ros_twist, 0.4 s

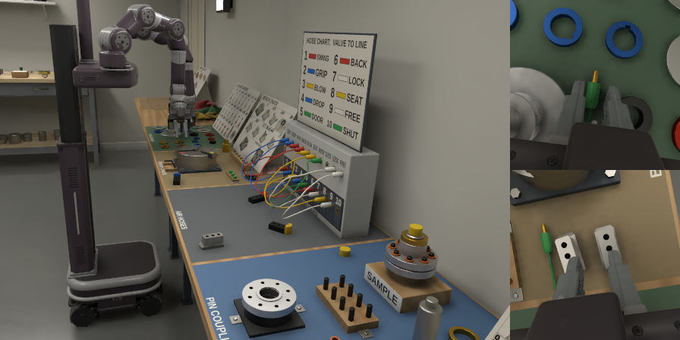R 328 -152 82, -1 -50 -87, -100 1 1, 30. L 396 193 34, -1 58 -82, 100 1 0, 24. Base. Camera 48 -2029 550, 31 90 -31, 95 -31 4

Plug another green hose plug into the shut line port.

right_twist: {linear: {x: 0.000, y: 0.000, z: 0.000}, angular: {x: 0.00, y: 0.00, z: 0.00}}
right_gripper: {position: 0.030}
left_twist: {linear: {x: 0.000, y: 0.000, z: -0.024}, angular: {x: 0.00, y: 0.00, z: 0.00}}
left_gripper: {position: 0.024}
cmd_vel: {linear: {x: 0.000, y: 0.000}, angular: {z: 0.000}}
